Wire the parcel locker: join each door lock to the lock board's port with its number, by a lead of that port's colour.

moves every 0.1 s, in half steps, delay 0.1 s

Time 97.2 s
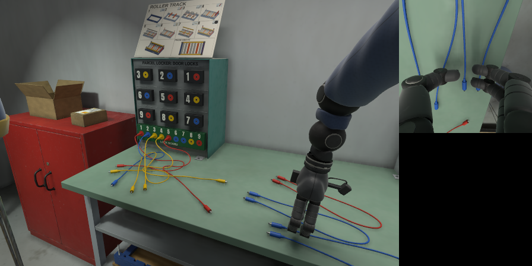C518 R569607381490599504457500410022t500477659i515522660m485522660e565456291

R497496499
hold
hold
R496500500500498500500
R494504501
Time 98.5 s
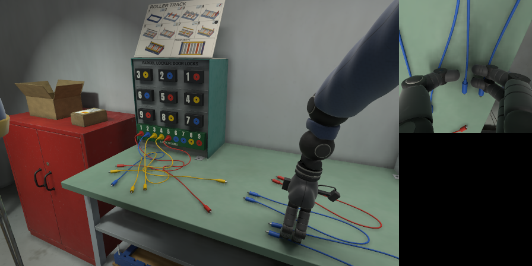C518 R563614384490599504461500408021t500477659i515521659m485522660e565459296

R477498508
R483498506i500501502
R486500504m500499500
hold
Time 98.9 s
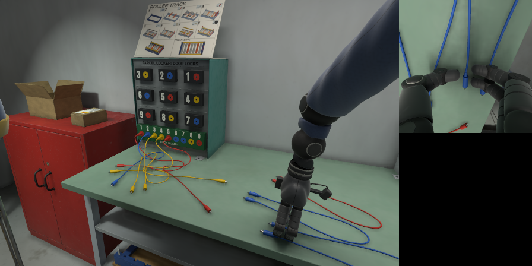C518 R560614386490599504461500408021t500477659i515520659m485522660e566459297

R494500501i500502502
hold
Ri500503503
R497500499500500500500
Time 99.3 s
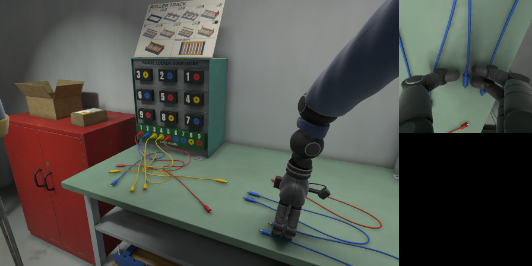C518 R560614386490599504461500408021t500477659i515520659m485521660e566459298

Rt500504500i500498502m500496500
R498500496t500505500i500496501m500495500
Rt500505500m500495500
R501500497t500504500i500496501m500495500
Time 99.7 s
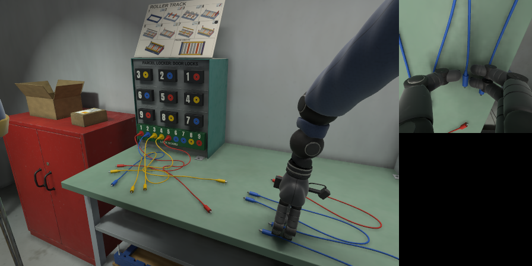C518 R560614385490599504461500408013t500482659i515517659m485517660e566459298

Rt500503500i500496501m500495500
Rt500503500i500496501m500495500
R499498498t500499500i500496501m500499500
Ri500496501m500501500
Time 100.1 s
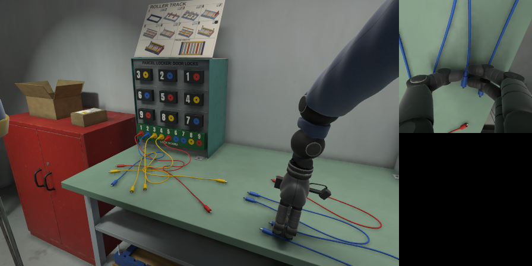C518 R560613385490599504461500408006t500484659i515512660m485513660e566459298

Ri500496501
Ri500496501
Ri500496501
R497498499i500495501
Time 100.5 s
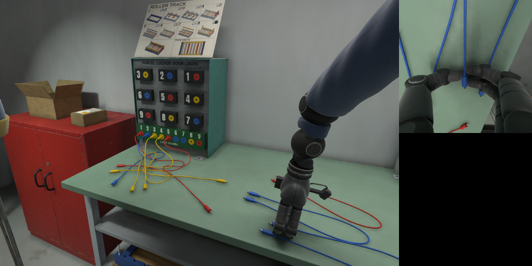C518 R560613385490599504461500408006t500482659i515508660m485514660e566459297

hold
Rt500504498i500499499m500498499
Rt500509496i500497497m500494497
R497496499t500509496i500496497m500493497
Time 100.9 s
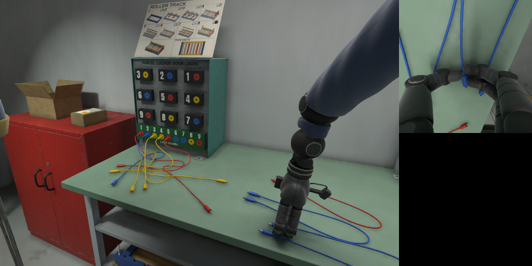C518 R560614385490599504461500408003t500484658i515505659m485514660e566459297

R496486500t500508496
R491474504t500506497
R475460516500502500500t500507496i500495497m500492496
R457450531500508500500t500508496i500494497m500491496e502484510
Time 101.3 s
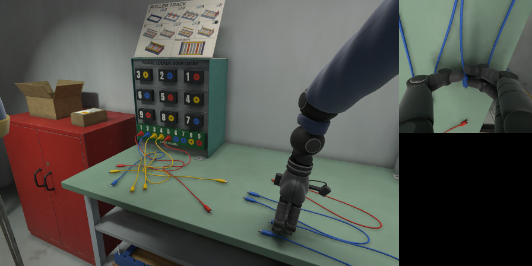C518 R558609387490599505460500408002t500485658i515505659m485514661e565458296

R438446547500518500500
R425448562501528502500
R413454573499538503500t500509495i500493496
R410460576500542504500t500510495i500492496m500490495
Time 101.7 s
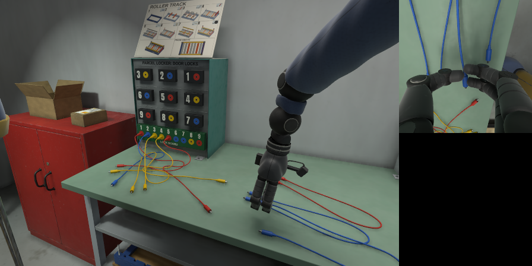C518 R543599399491599507443500418001t500486658i515505660m485514661e566456303

R404464583502544504500t500511494i500492495m500489494e505500566
R408470581502546504500t500512493i500491495m500488494e503498576
R405472585501546506500
R408474586502546508500
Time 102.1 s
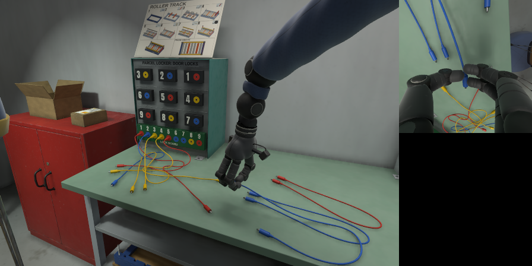C518 R524593417490599511420499441001t500486658i515504660m485514661e567456319

R409476588503546507500
R409478588503546505500e491508593
R410482589501544506500e486508602
R410482594502544508500e483512599
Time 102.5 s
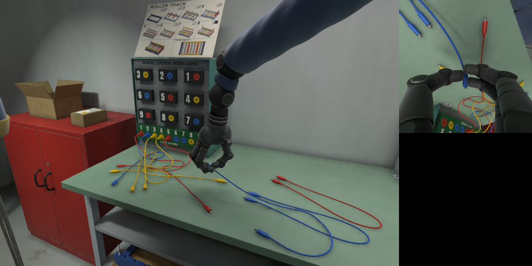C518 R505589436490598515405495470001t500486658i515504660m485514661e564458340

R413486592502546510500e477518595
R415486596502546510500
R419488596502544508500
R416492598502544510500e461526600
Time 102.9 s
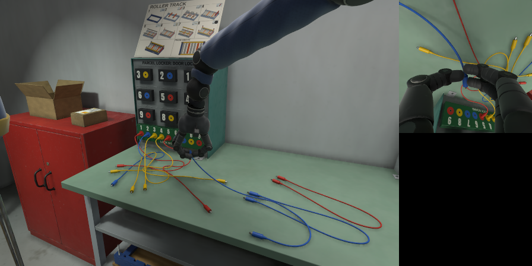C518 R487587456489598519401489502001t500486658i515504660m485514661e558462362

R421496600502544510500e461524594
R425496602502544510500e455528592
R431502606502542510500e452530589
R435508606504538509500e446530588
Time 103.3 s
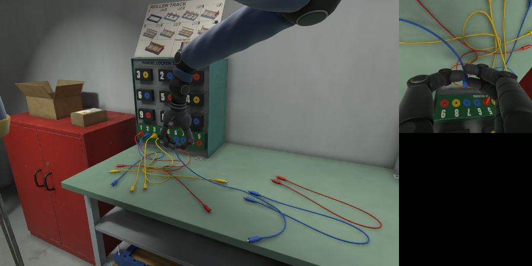C518 R471587478489597523408482533001t500486658i515504660m485514661e548467383

R450516604503530507500
R463520599503520505500
R481528582501512502500
R498528561
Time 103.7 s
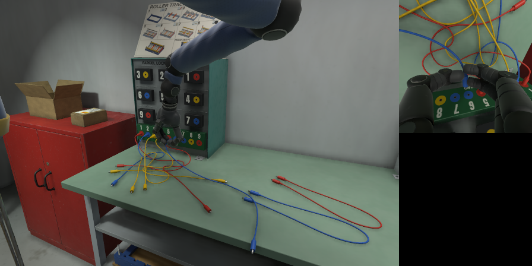C518 R463592499489596525415478548000t500486658i515504660m485514661e537473398

R505522539
R507512519
R503504505t500511494i500492495m500489494
R500500500t500509495i500494496m500491495
